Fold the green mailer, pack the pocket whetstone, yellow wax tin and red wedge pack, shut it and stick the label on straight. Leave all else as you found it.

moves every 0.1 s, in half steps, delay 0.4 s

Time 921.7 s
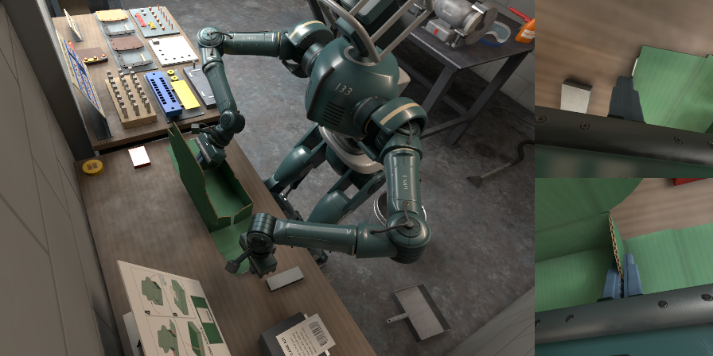C549 R463712424446578468450501587003e468646509 L514715344500600500449501586000e586641333

L485472524520500513500
L484478525528500516500
L484484525533500518500
L485492524534500521500
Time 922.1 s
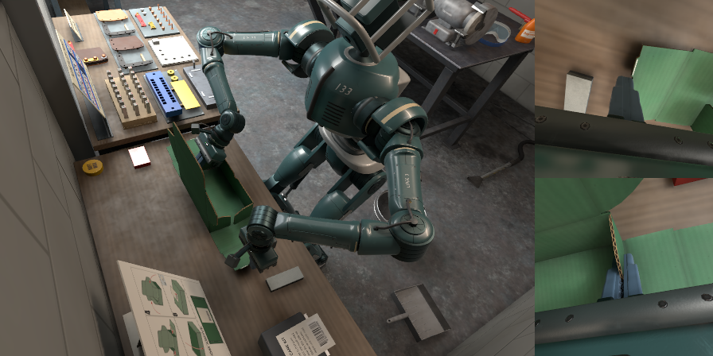C549 R463712424446578468450500587003e468646509 L513708345500600501449500586000e586638333

L487498520534500521500
L490508515534502521500
L492514510535500519500
L492510510530500516500
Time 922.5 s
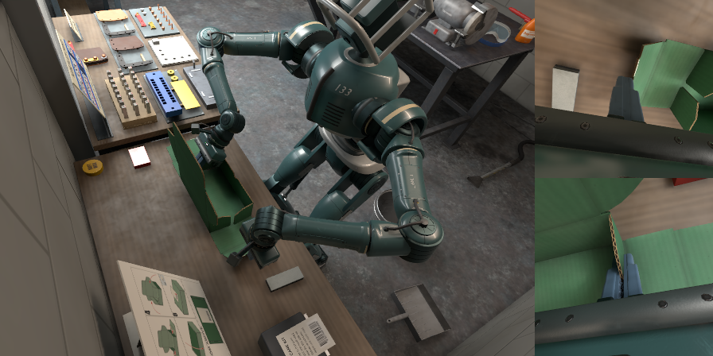C549 R463712424446578468450501587003e468647509 L511702349490598518450480584000e591639332

L489508517522500514500
L487518520513500510500
L486528522507500504500
L487540520
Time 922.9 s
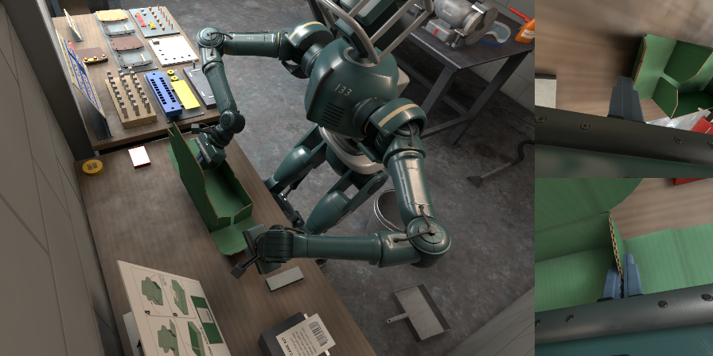C549 R463712424446578468450501587003e468647509 L509703353476588541455453576000e597643332

L487542520500500500500
L488516518496498500500e488496500
L488484521492496502520
L487466520487494502500
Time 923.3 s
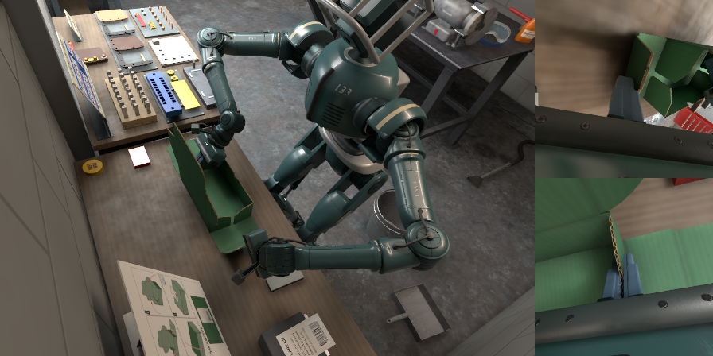C549 R463712424446578468450501587003e468647509 L507706356470581550459441570000e597647332

L489464517483494502532
L490472515483494502500
L490482513486494504527
L487486516489494503500
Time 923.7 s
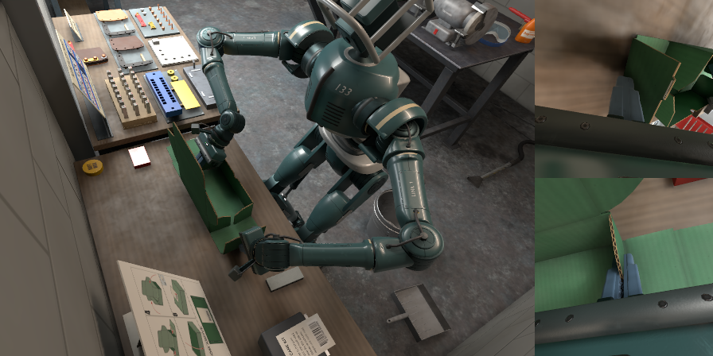C549 R463712424446578468450500587003e468646509 L505709359468582548458443571001e596647332

L484486521487496502521
L478488527486496501500
L475490532486494501505
L474496534486494501500
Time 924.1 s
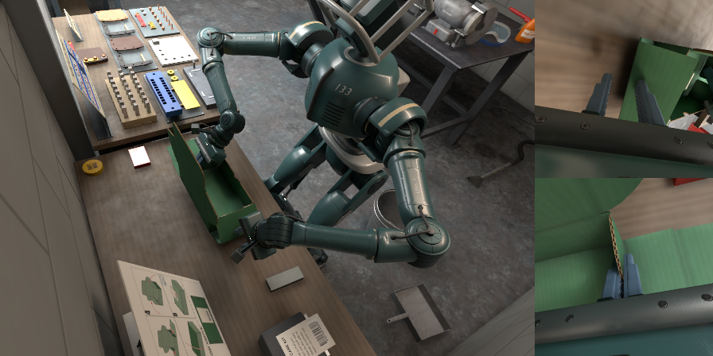C549 R463712424446578468450500587003e468647509 L503703362465586538456450574033e596643332

L474502534488496500500
L474506534491498500500
L474508534492498498500e457488508
L474510534491498500500
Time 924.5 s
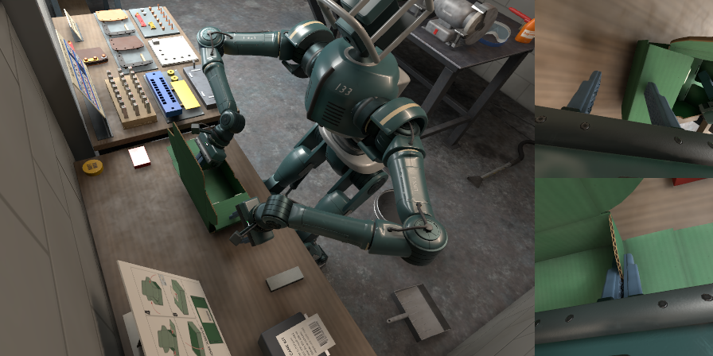C549 R463712424445578468450500587003e468647509 L500699368462588528454456577059e593641332

L474510534491498500500
L480512528486498497500
L485514519479498493495
L491518509471498491500
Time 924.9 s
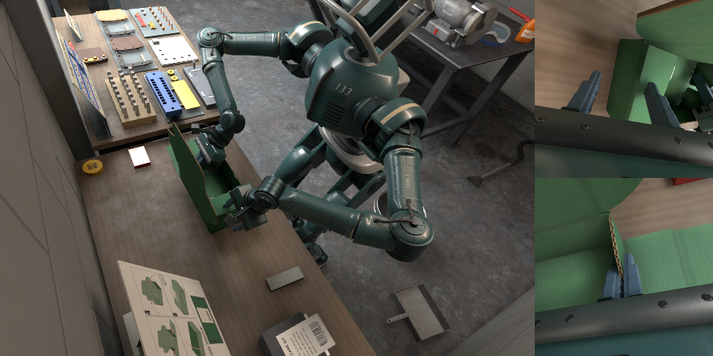C549 R463712424445578468450500587003e468646509 L495699376461589522453460579059e585639334

L496520500466498490488
L498526495464498494500
L498532492464498498490
L499530486469498506486
